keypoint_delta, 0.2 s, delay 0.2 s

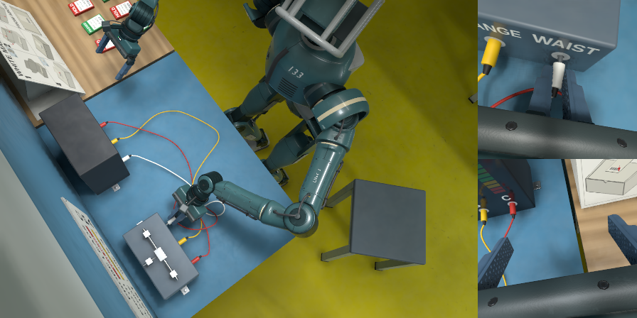R -305 1240 734, -56 72 -42, -60 0 80, 110. L -77 1372 242, -54 73 -41, -60 1 80, 13. Base. Camera 2227, 10 94 31, 99 -10 0

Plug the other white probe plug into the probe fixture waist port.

R499501499500500501500500501 L486500489506499489491499509 B500500500
